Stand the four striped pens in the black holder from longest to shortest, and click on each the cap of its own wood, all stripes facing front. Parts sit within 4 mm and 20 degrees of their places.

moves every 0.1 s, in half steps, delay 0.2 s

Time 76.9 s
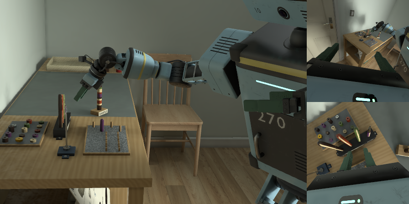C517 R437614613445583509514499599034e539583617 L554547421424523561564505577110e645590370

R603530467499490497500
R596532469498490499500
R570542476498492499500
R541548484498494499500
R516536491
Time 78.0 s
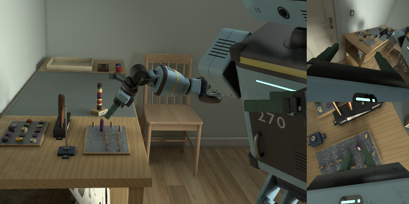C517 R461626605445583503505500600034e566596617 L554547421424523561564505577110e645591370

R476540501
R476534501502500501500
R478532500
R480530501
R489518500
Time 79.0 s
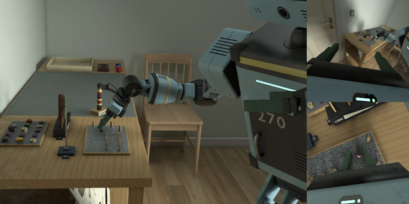C517 R454638605445583504505499600026e560598615 L554547421424523561564505577110e646591370

hold
hold
hold
R500476500
R499452502
R495442502
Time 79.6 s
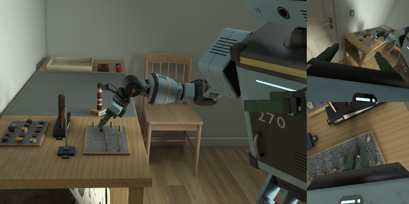C517 R454638605445583504505499600014e560598616 L554547421424523561564505577110e646591370

R486444509500504500500
R464448527500510500500
R440452543500518500500
R426454553500522500500
R420454557500522500500
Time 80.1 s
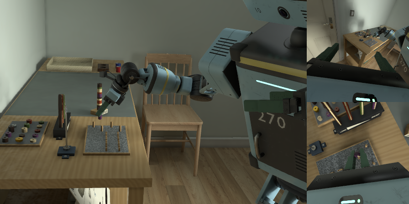C517 R448623609445583506510499599014e551592617 L554547421424523561564505577110e646591370

R419454558502522501500
R419456558502524501500
R423464554502522501500
R430474546502516501500
R443490536499510502500
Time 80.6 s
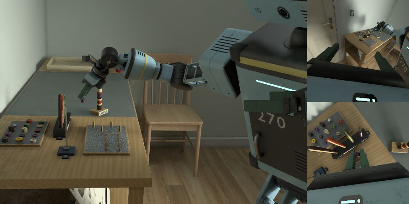C517 R427611624448583517531499595014e529578615 L554547421424523561564505577110e646591370

R456504526499506502500
R473510515
R489504506
R499502502
hold
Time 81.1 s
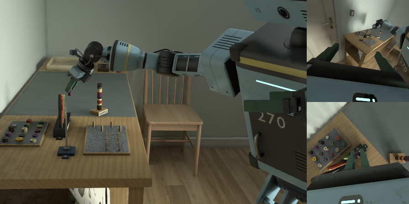C517 R415610632449583521537499593014e520569611 L554547421424523561564505577110e646591370

hold
hold
hold
R488502502
R477502504
R473504502
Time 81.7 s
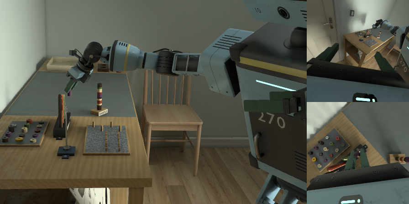C517 R414610632449583521537500593014e519568611 L554547421424523561564505577110e645591370

R476504506
R485508505
R495514502
R499522502
R500524500
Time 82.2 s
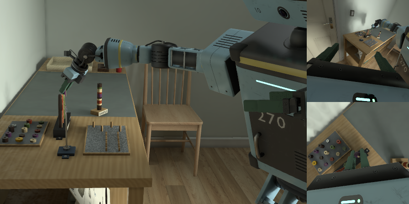C517 R410612633448583521537499593014e513560607 L554547421424523561564505577110e645591370

R499526497
R501526498
R500516500
hold
hold
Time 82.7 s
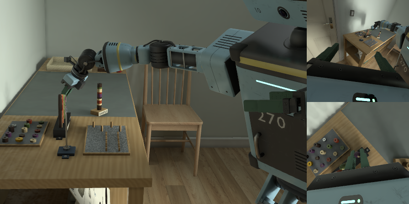C517 R410618633448583521537499593014e512559607 L554547421424523561564505577110e645591370

R502500501
hold
hold
R498512499
R500526500
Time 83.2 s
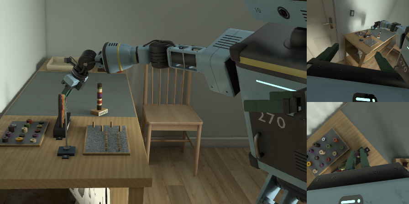C517 R410618633448583521537499593014e512559607 L554547421424523561564505577110e646591370

R500528500
R500526500
R504526501501502498500
R504532501
R504532501
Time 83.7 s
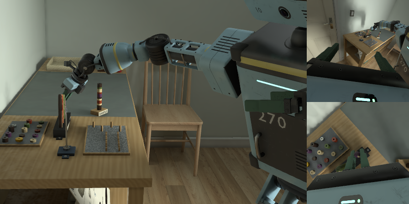C517 R409622633447582522537499593015e509554603 L555547421424523561564505577110e646591371

R506532502
hold
hold
R506510500
R506496500497500497513
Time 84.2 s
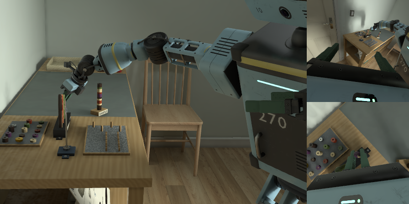C517 R409622633447582523538498593015e508553602 L554547421424523561564505577110e646591371

R506494500
hold
R503496499
hold
hold
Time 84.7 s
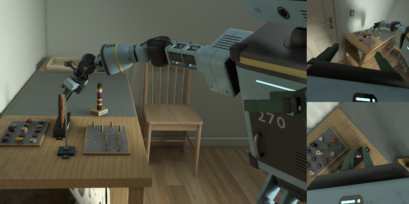C517 R410622633448583522538499593028e511556605 L554547421424523561564505577110e645591370

hold
hold
hold
hold
hold
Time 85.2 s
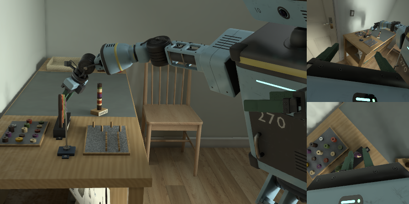C517 R409622633448583522538499593028e511556605 L554547421424523561564505577110e645591370

hold
hold
R506496491499496497500
R512484492500496500500
R516476498
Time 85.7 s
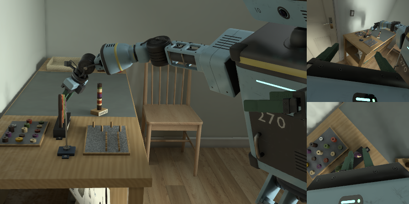C517 R410621632449583521537499593028e512558606 L554547421424523561564505577110e646591370

R517472505
R516474498501498503500
R525478497500492504500e541552516
R542476502501484509500
R551472507501476513500
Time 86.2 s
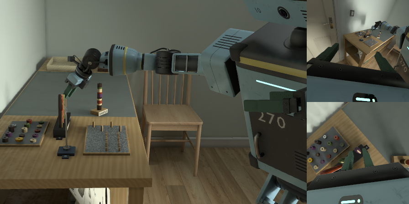C517 R415615631446582520534500594028e521572611 L554547421424523561564505577110e645591370

R556474511502472518500
R558480512501470520500
R552484510502472516500
R538488506501476513500
R522494504
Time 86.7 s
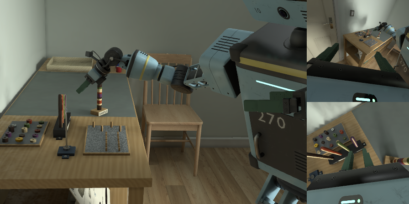C517 R430609634432573506510501600028e540588616 L554547421424523561564505577110e645591370

R510500502501496503500
hold
hold
hold
hold
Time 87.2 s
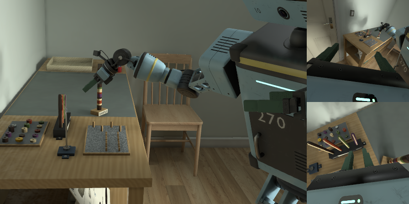C517 R433608634429570502504501600028e544590616 L554547421424523561564505577110e645591370

hold
hold
hold
hold
hold
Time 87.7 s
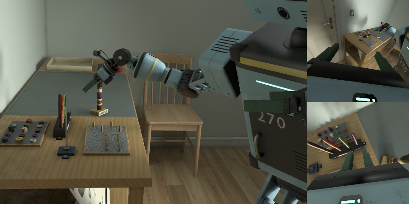C517 R433608634429571502504501600028e544590616 L554547421424523561564505577110e645591370

hold
hold
hold
hold
hold
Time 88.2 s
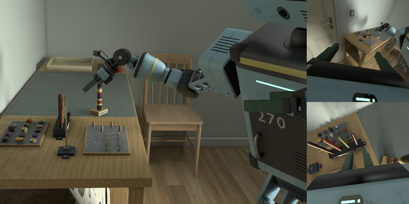C517 R433608634429571502504501600028e544590616 L554547421424523561564505577110e645591370

done
